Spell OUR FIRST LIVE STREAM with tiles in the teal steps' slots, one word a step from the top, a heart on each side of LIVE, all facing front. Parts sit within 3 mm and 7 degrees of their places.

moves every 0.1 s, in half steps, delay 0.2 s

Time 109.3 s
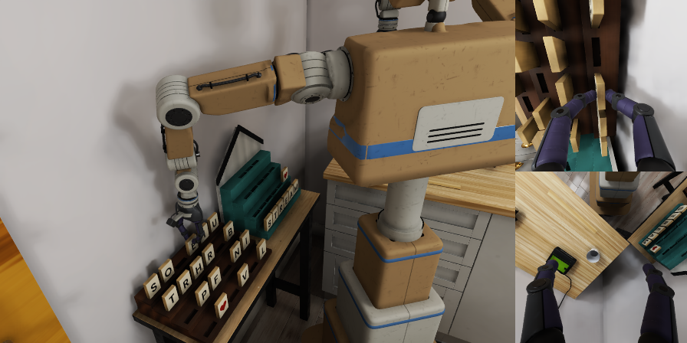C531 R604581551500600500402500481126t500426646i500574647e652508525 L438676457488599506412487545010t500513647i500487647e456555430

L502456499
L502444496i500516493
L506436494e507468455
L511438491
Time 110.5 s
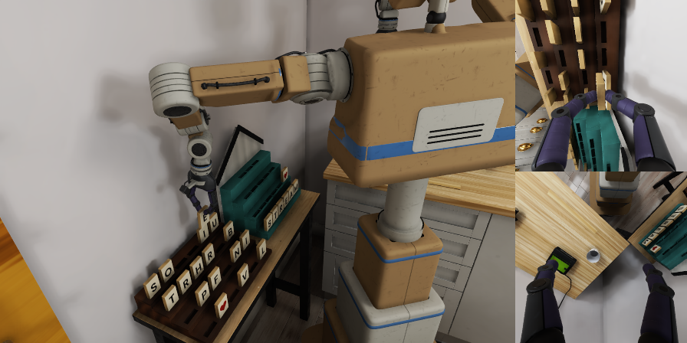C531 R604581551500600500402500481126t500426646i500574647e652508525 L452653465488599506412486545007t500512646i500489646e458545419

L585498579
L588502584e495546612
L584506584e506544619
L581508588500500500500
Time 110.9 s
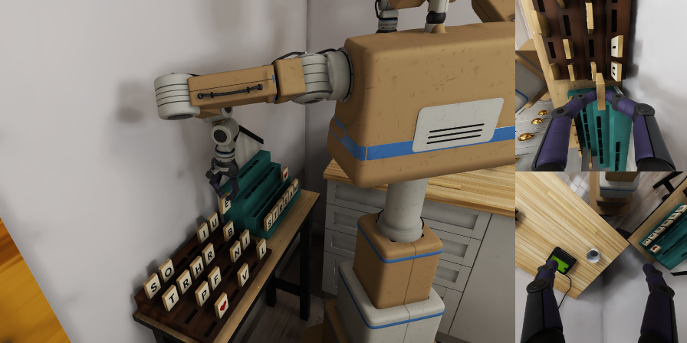C531 R604581551500600500402500481126t500426646i500574647e652508525 L468652481488599506412487545007t500512646i500489646e455554434

L582514585
L580514587e541532621
L578518586e549514620
L575520590500500500500e559508616
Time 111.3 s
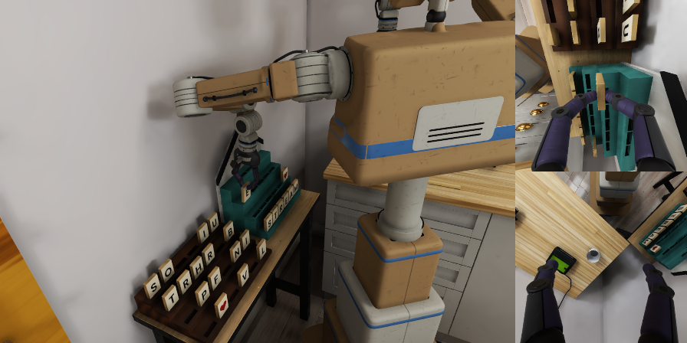C531 R604581551500600500402500481126t500426646i500574647e652508525 L484655499489599506412487545007t500512646i500489646e458563458

L568522590e566514601
L565526589e571522587
L561528587e574524576
L559528583502500499500e579524569
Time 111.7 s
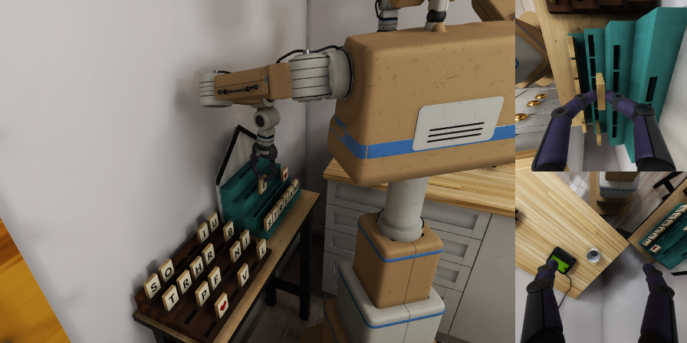C531 R604581551500600500402500481126t500426646i500574647e652508525 L498660518489599505412488545007t500512646i500489646e469566481

L551526574
L543524565
L536524553
L527518540
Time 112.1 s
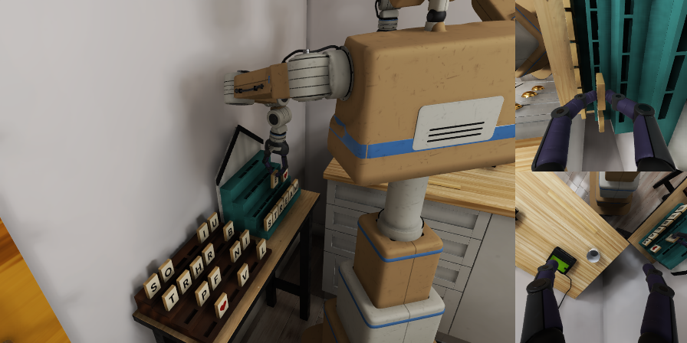C531 R604581551500600500402500481126t500426646i500574647e652508525 L509666536490599505412489545007t500512646i500489646e484570496

L514510519
L505502504
L501498497
hold
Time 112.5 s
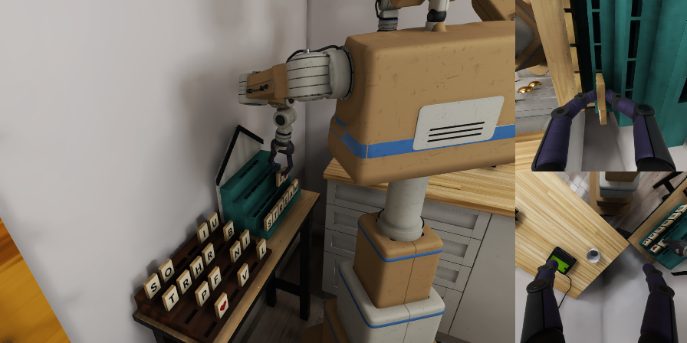C531 R604581551500600500402500481126t500426646i500574647e652508525 L513670543490599505412488545007t500512646i500489646e495573501

hold
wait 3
L500496496
hold
hold
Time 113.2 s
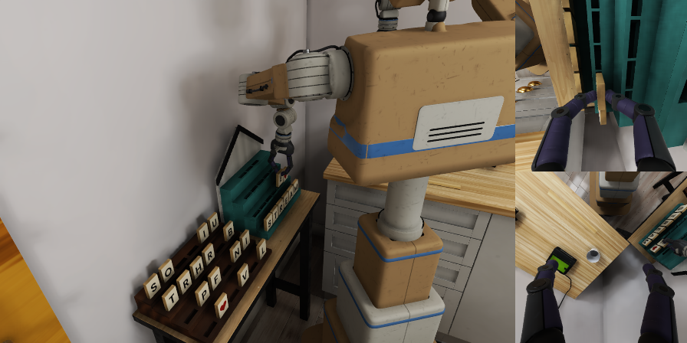C531 R604581551500600500402500481126t500426646i500574647e652508525 L513670543489599505412488545007t500512646i500489646e494573501

hold
L503498498
L503500498500502500500
L505502497
L502504496
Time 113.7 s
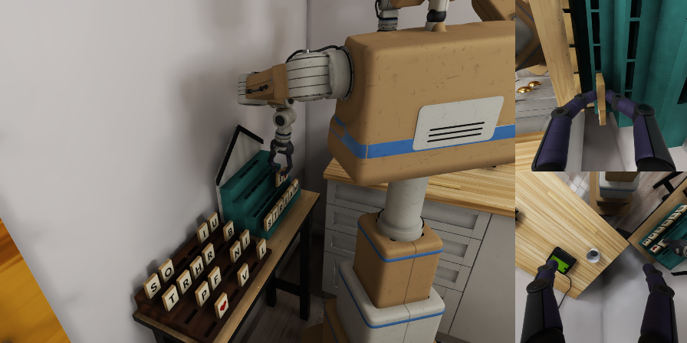C531 R604581551500600500402500481126t500426646i500574647e652508525 L513670543490599506412488545007t500512646i500489646e494573501

L502508496
L501508497
L501508497
L501508497
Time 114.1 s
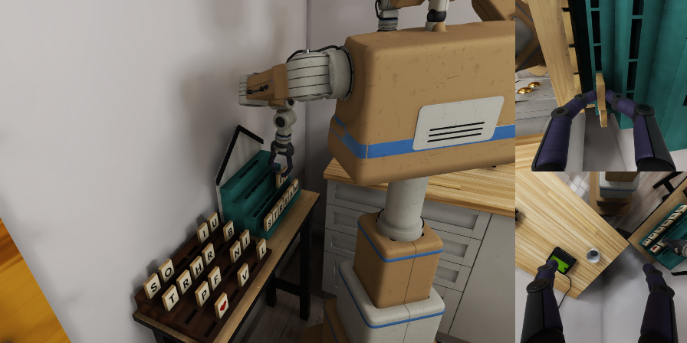C531 R604581551500600500402500481126t500426646i500574647e652508525 L513672543490599505412488546007t500512646i500489646e495574501

L503508498
L503504498
hold
hold
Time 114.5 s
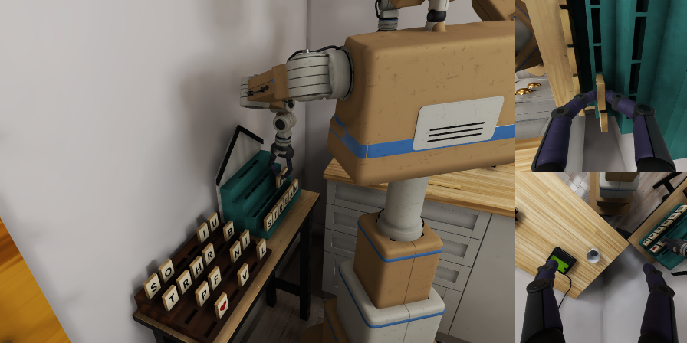C531 R604581551500600500402500481126t500426646i500574647e652508525 L513674543490599505412488546007t500512646i500489646e496575501

L501496497t500495498i500508497
Lt500500499i500501500
Lt500502500i500498500
L502494496t500504500i500496500
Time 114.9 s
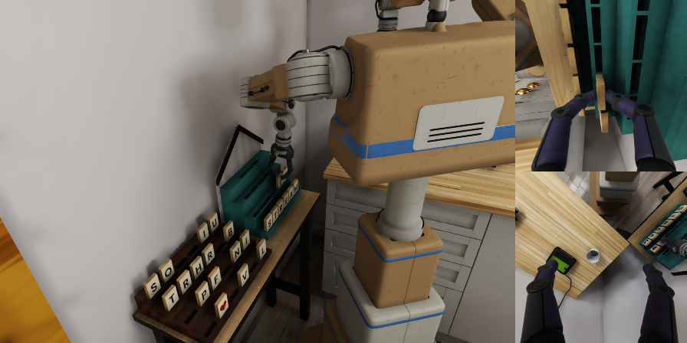C531 R604581551500600500402500481126t500426646i500574647e652508525 L513675543490599505412488546007t500512646i500488646e496576501

L502492496t500506500i500494500
L503488498i500494500
L502476499i500496500
L500464496
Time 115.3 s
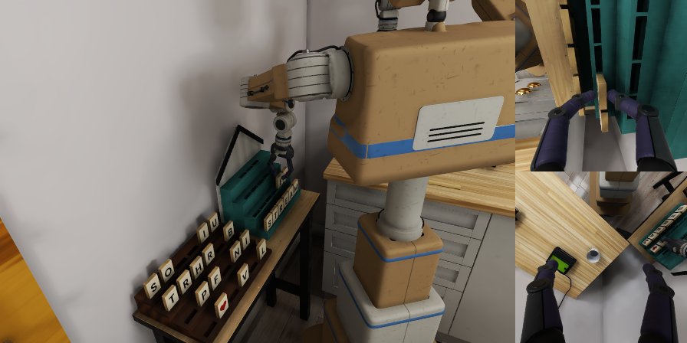C531 R604581551500600500402500481126t500426646i500574647e652508525 L513674543490599505412488546018t500518646i500484646e496575501

L496464482
L492470465
L486480447
L480484435
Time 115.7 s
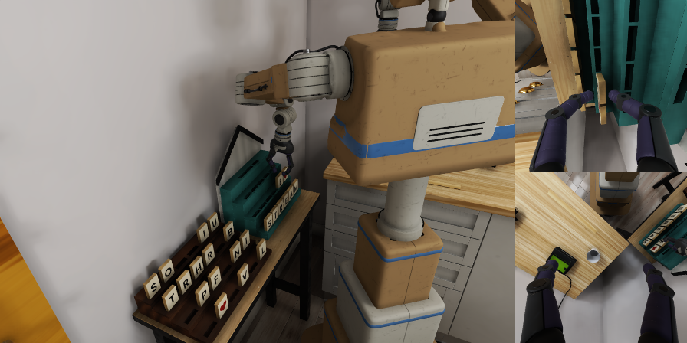C531 R604581551500600500402500481126t500426646i500574647e652508525 L513669542490599506412488546022t500520646i500481646e492572500

L476492421
L474496413
L469502401
L468506397e448498443
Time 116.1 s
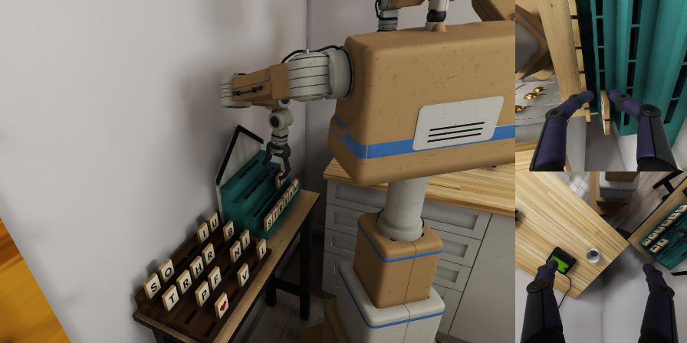C531 R604581551500600500402500481126t500426646i500574647e652508525 L508666527489599506412488546022t500520646i500481646e482571493

L467510391498500501500
L468512388
L465514388
L466514386500500500500
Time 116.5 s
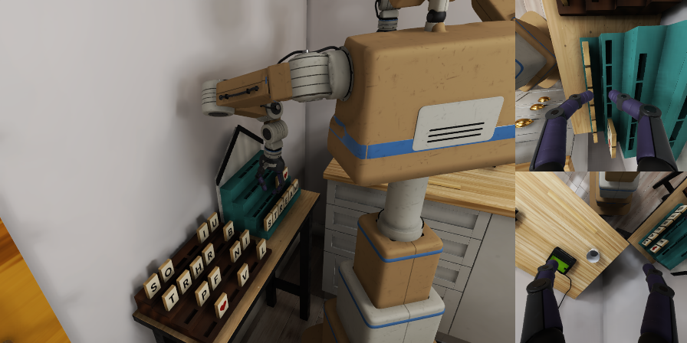C531 R604581551500600500402500481126t500426646i500574647e652508525 L501668506489599506412488546022t500520646i500481646e471571480

L465516388
L465518388
L466520389
L469520390
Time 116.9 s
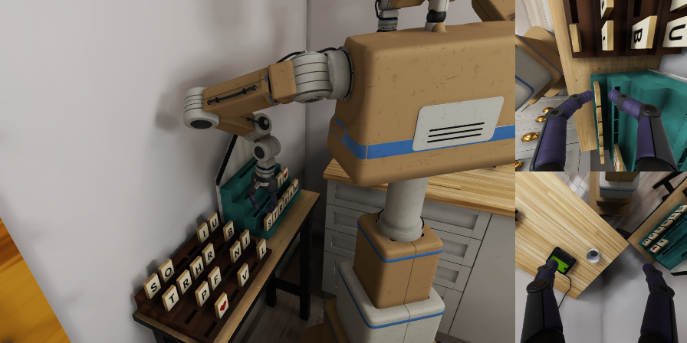C531 R604581551500600500402500481126t500426646i500574647e652508525 L494672483489599506412487546022t500520646i500481646e462571462

L469520390501500502500
L468520393
L469518401
L469518409
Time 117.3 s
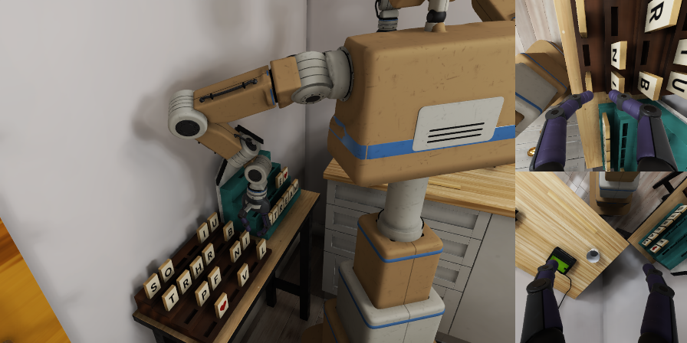C531 R604581551500600500402500481126t500426646i500574647e652508525 L487677460488599505412487546022t500520646i500481646e457567442

L473516420503500501500
L480514430
L484512441
L488510455
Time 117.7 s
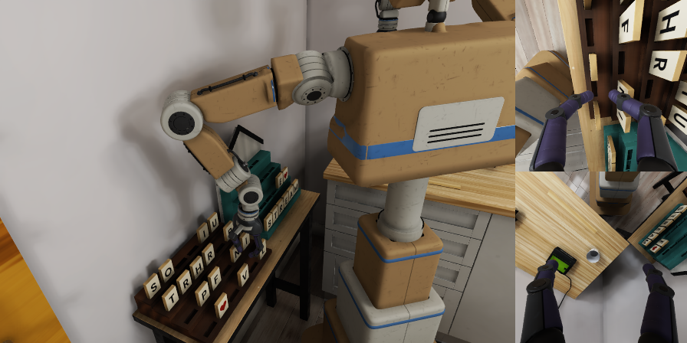C531 R604581551500600500402500481126t500426646i500574647e652508525 L481681443487599506412486546022t500520646i500481646e457563432

L494504475
L499502491
hold
L504498500
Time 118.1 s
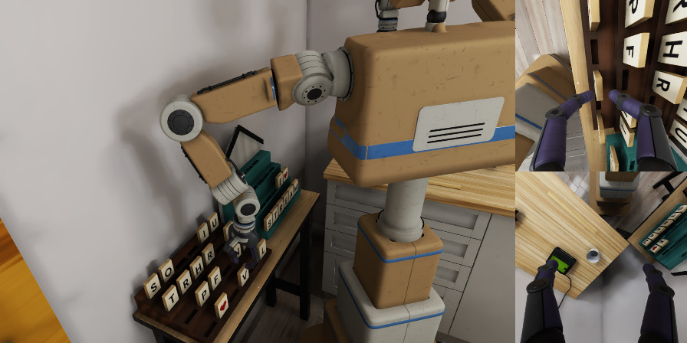C531 R604581551500600500402500481126t500426646i500574647e652508525 L479683435488599506412486546022t500520646i500481646e457564430

hold
hold
hold
hold
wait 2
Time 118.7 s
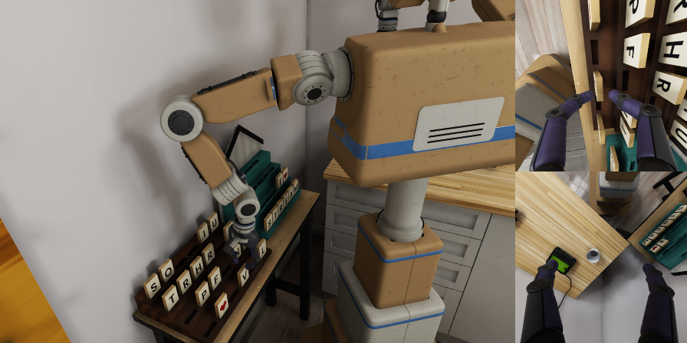C531 R604581551500600500402500481126t500426646i500574647e652508525 L479683435488599506412486546022t500520646i500481646e457564430

hold
L502508499
L503518501
L504524500
L502526499t500496500i500505500
L501518497
L503510498t500496500i500505500
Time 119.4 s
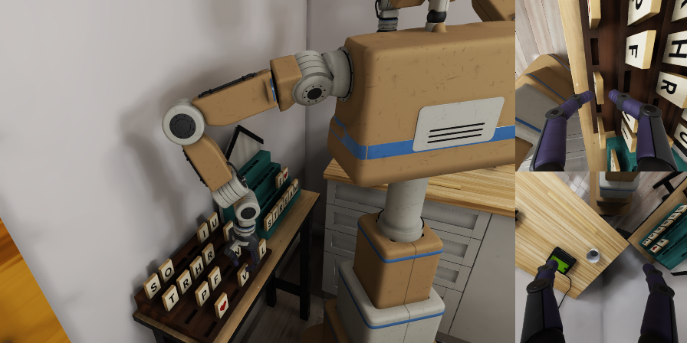C531 R604581551500600500402500481126t500426646i500574647e652508525 L479686435488599506412486546022t500520646i500481646e458567432

Lt500496500i500505500
Lt500496500i500505500
Lt500496500i500505500
L502496499t500499499i500504498
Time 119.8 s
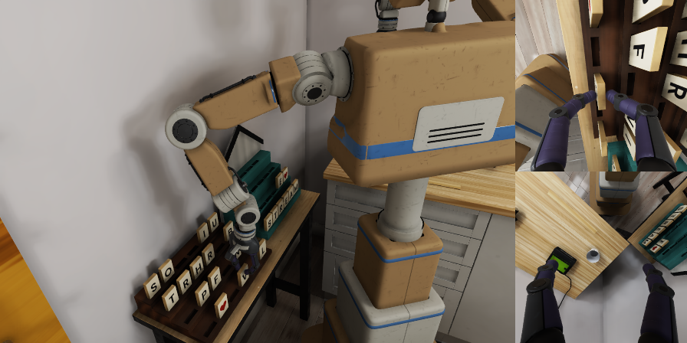C531 R604581551500600500402500481126t500426646i500574647e652508525 L479690435488599506412486546012t500515646i500486647e458570433

L502486499t500495498i500509496
L502474499t500491496i500515493
L501456497t500490495i500515493
L504444500t500490496i500515493
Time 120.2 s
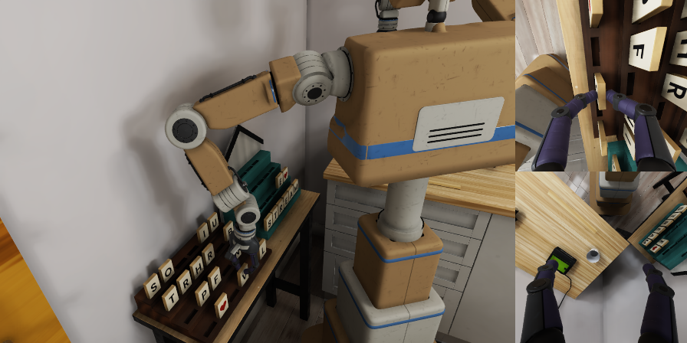C531 R604581551500600500402500481126t500426646i500574647e652508525 L479689435488599506412486546009t500514646i500488646e458570432

L509440514
L512446530
L516450549
L521456560
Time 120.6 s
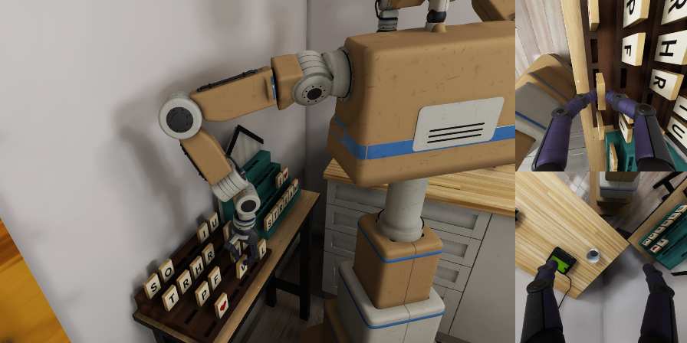C531 R604581551500600500402500481126t500426646i500574647e652508525 L480679436487599506412486546007t500512645i500489646e457561429

L525462574499500498500
L529468583
L532472593
L532476600
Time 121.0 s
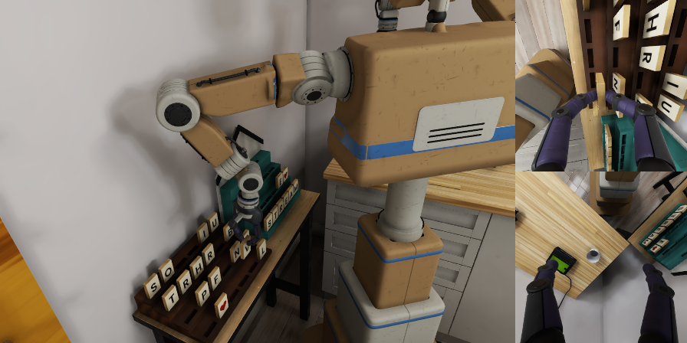C531 R604581551500600500402500481126t500426646i500574647e652508525 L483670448488599506412486546007t500512645i500489646e456556429

L535480608
L534484611e517546617
L537488611
L536490614
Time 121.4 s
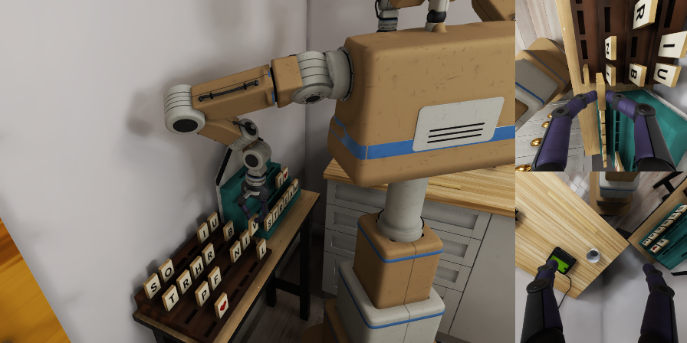C531 R604581551500600500402500481126t500426646i500574647e652508525 L489665469489599507412487546007t500512645i500489646e456564442

L540494612
L539498610
L538502606499500498500e547506591
L537504604e551496588
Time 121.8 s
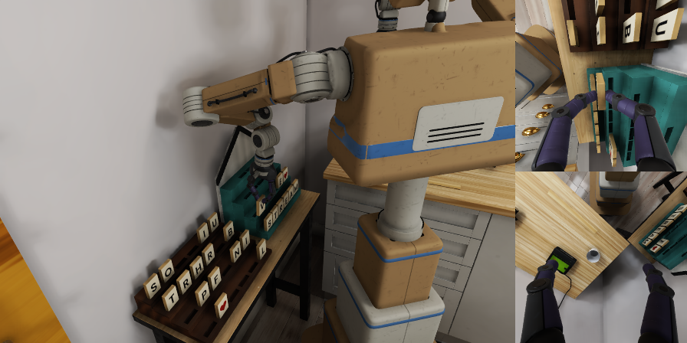C531 R604581551500600500402500481126t500426646i500574647e652508525 L495664492489599506412487546007t500512645i500489646e462571465

L532506596e551496577
L529508588
L527510577
L525514569
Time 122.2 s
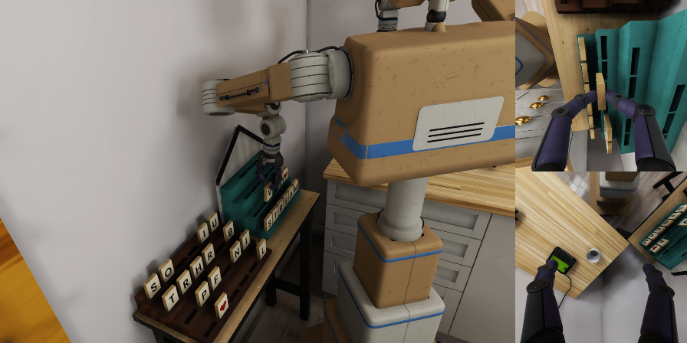C531 R604581551500600500402500481126t500426646i500574647e652508525 L502666514490599505412489546007t500512645i500489646e472571482

L520516554
L516514540
L510508520
L506502506
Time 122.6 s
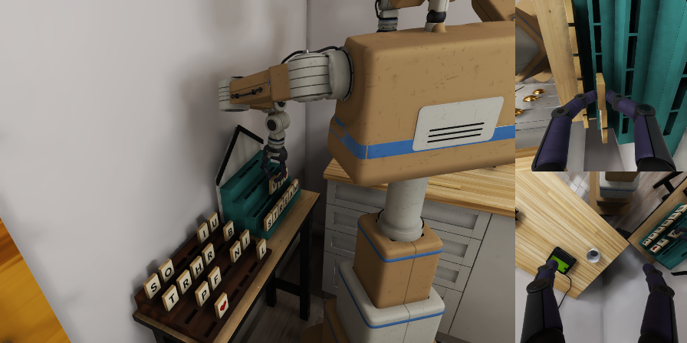C531 R604581551500600500402500481126t500426646i500574647e652508525 L506669529490599505412489546007t500512645i500489646e482573492

hold
hold
hold
hold
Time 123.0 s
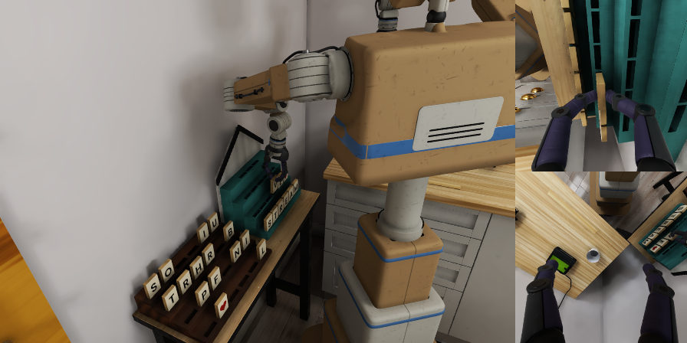C531 R604581551500600500402500481126t500426646i500574647e652508525 L507670532490599505412488546007t500512645i500489646e484574493

L503498498
L503500498
L503504498
L503506498
L502508499
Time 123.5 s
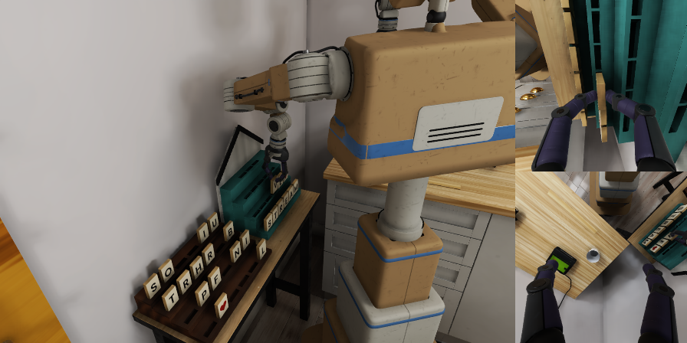C531 R604581551500600500402500481126t500426646i500574647e652508525 L507671532490599505412488546007t500512645i500489646e484575493

L502508499
L502508499
L502508496
L502506496
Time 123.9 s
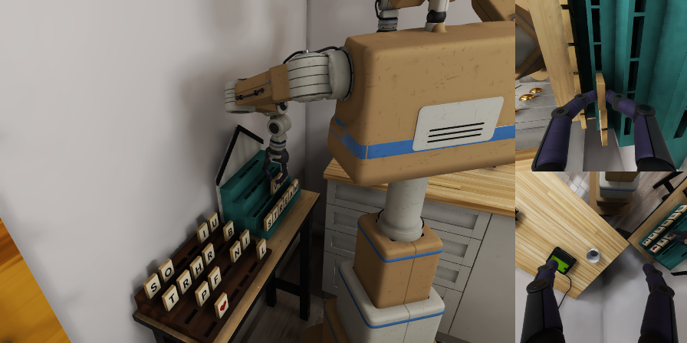C531 R604581551500600500402500481126t500426646i500574647e652508525 L507673532490599505412488546007t500512645i500489646e485576493

hold
L502498499
hold
hold
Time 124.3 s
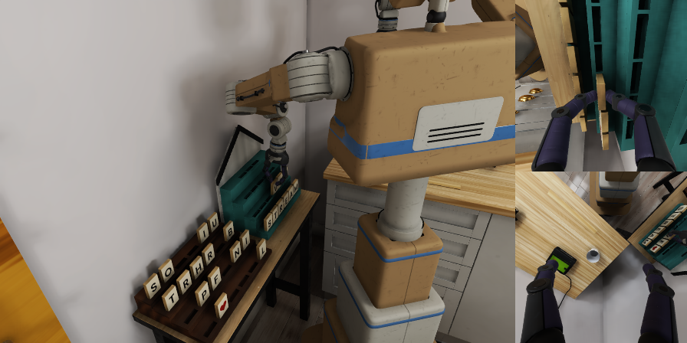C531 R604581551500600500402500481126t500426646i500574647e652508525 L507675532490599505412488546007t500512645i500489646e485577493

Lt500495498i500508497
L503496498t500499500i500501500
Lt500502500i500498500
Lt500504500i500496500
L502492499t500506500i500494500
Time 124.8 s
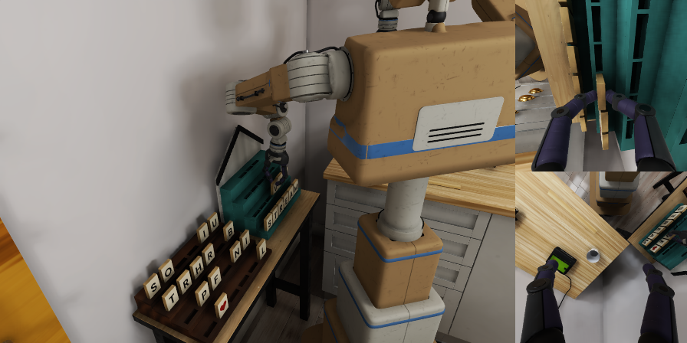C531 R604581551500600500402500481126t500426646i500574647e652508525 L507675532489599505412488546008t500513645i500488647e485577493

L501488497t500505500i500494500
L501474497i500496500
L501466494498500501500
L496466482
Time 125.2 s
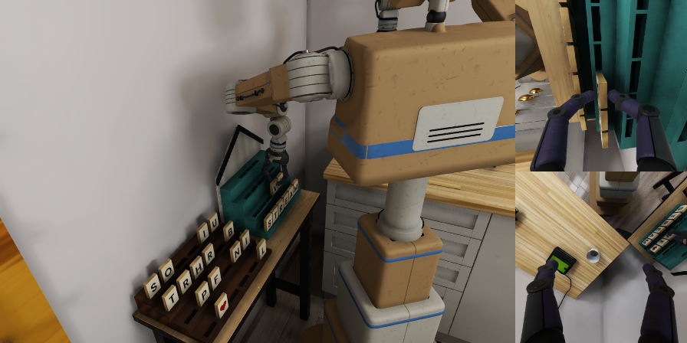C531 R604581551500600500402500481126t500426646i500574647e652508525 L507674532490599505412488546019t500519646i500483647e485576493

L488474465t500500501
L478484446500500500500
L471492431
L465500418
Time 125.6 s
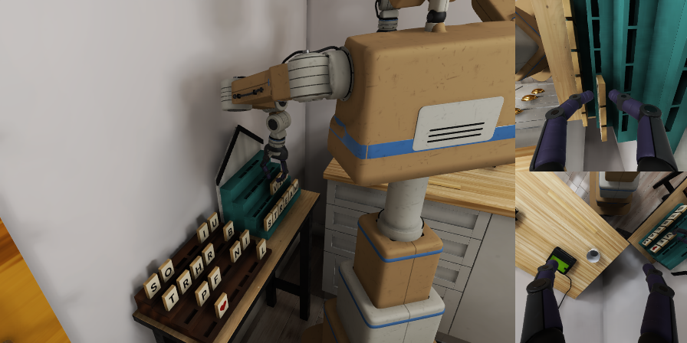C531 R604581551500600500402500481126t500426646i500574647e652508525 L506668529489599505412488546022t500520646i500481647e481573491

L462506410500500500500
L459510405
L457512402501500502500
L455516398e456490419
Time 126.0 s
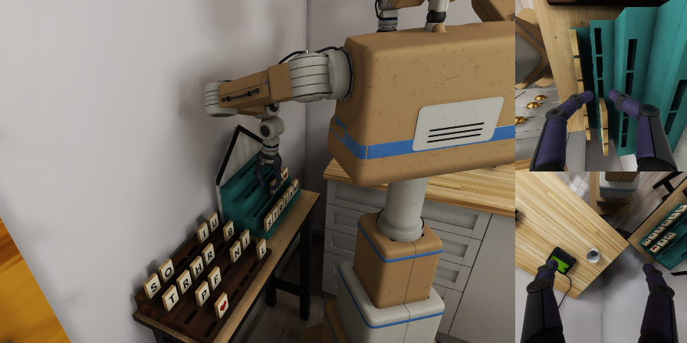C531 R604581551500600500402500481126t500426646i500574647e652508525 L499668513489599505412488546022t500520646i500481647e471573480

L455520398e461484418
L457520402
L460518407
L463518415
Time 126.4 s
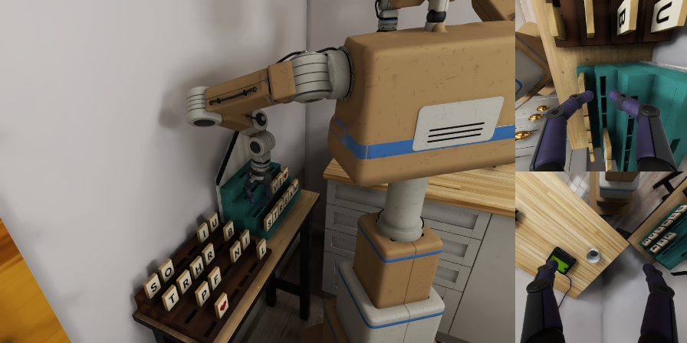C531 R604581551500600500402500481126t500426646i500574647e652508525 L490672493488599506412487546022t500520646i500481647e462571463

L469516428501500502500
L474514440
L480510453
L490506473
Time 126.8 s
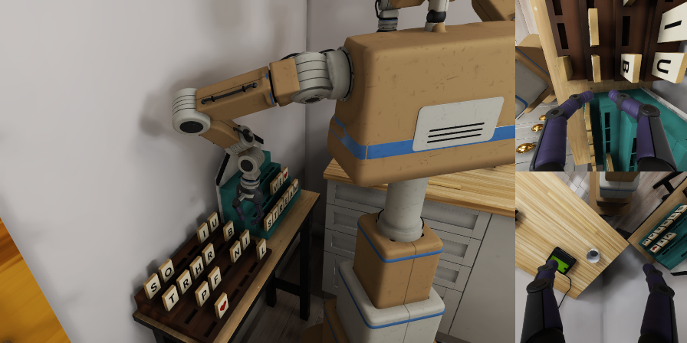C531 R604581551500600500402500481126t500426646i500574647e652508525 L483676477488599506412487546022t500520646i500481647e458568448

L500502488
hold
hold
hold
